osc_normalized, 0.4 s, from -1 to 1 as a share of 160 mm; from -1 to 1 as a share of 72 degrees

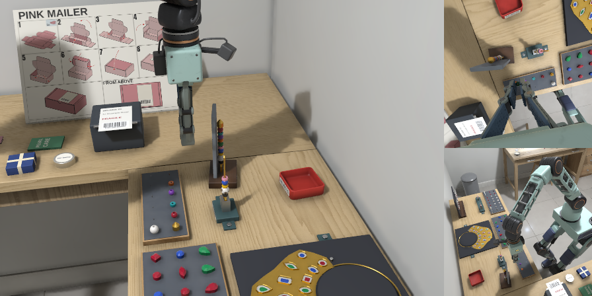R 546 147 142, -1 -1 -100, -11 -99 1, 11. Base. Camera 404 -637 594, 22 82 -52, 96 -27 -2

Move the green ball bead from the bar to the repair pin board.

[-0.167, 0.285, -0.371, 0.000, 0.000, 0.000, 0.91, 0.000, 0.000, 0.000]
